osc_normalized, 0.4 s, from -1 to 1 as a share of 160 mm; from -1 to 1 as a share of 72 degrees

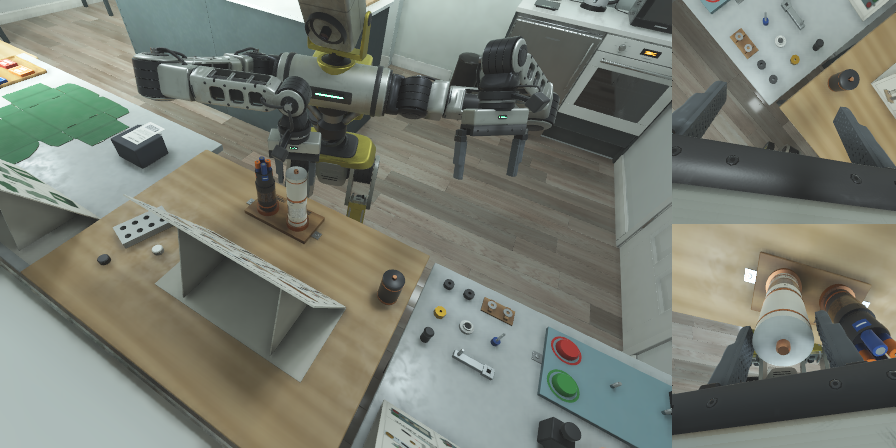R 327 -32 181, 0 0 -100, 15 -99 0, 62. L 337 373 303, 45 16 -88, 34 -94 0, 110. Base. Camera 901 140 704, -65 -7 -75, -19 98 7

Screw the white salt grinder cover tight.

[0.000, 0.000, 0.000, 0.000, 0.000, 0.000, 0.13, 0.000, 0.000, 0.000, 0.000, 0.000, 0.000, -1.00, 0.000, 0.000, 0.000]
